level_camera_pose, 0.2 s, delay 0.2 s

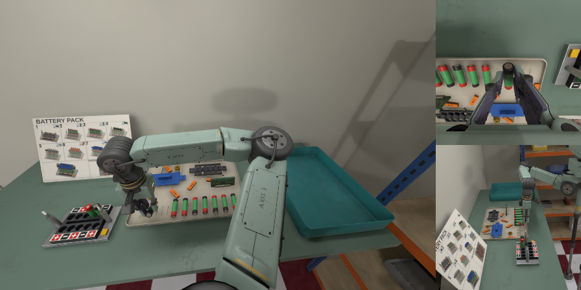R -232 467 288, 0 100 7, -99 1 -10, 20. Base. Camera 560, 0 58 81, 100 0 0
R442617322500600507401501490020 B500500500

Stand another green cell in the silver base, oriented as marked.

R435612314505593462401501489000
